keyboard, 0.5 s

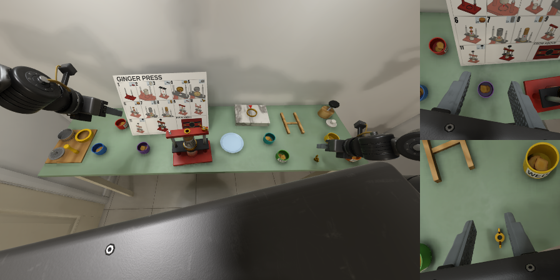R 524 559 307, 5 88 48, 99 0 -11, 40. L -352 370 345, 11 85 52, 98 0 -22, 53. Base. Camera 648, 0 85 52, 100 0 0

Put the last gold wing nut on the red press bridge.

R> d5 f5 s13
